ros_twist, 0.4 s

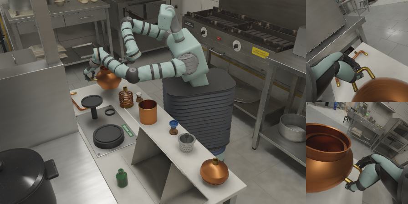R 494 -55 127, 27 5 -96, 17 -99 0, 52, tips 13 8 104, 18 73 105, 3 72 105. L 700 -22 126, -12 -29 -95, -97 -16 18, 3, tips 13 -32 103, 17 -47 105, 4 -46 105. Base. Camera 538 1575 927, -12 -83 -54, -99 17 -3

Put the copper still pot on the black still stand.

right_twist: {linear: {x: -0.033, y: -0.037, z: 0.156}, angular: {x: 0.00, y: 0.00, z: 0.54}}
right_gripper: {position: 0.038}
right_thumb: {thumb_x: 0.000, thumb_y: 0.000, thumb_z: 0.000}
right_index: {index_x: 0.000, index_y: 0.000, index_z: 0.000}
right_middle: {middle_x: 0.000, middle_y: 0.000, middle_z: 0.000}
left_twist: {linear: {x: -0.067, y: 0.071, z: 0.155}, angular: {x: 0.01, y: 0.01, z: 0.53}}
left_gripper: {position: 0.000}
left_thumb: {thumb_x: 0.000, thumb_y: 0.000, thumb_z: 0.000}
left_index: {index_x: 0.000, index_y: 0.000, index_z: 0.000}
left_middle: {middle_x: 0.000, middle_y: 0.000, middle_z: 0.000}
cmd_vel: {linear: {x: 0.000, y: 0.000}, angular: {z: 0.000}}
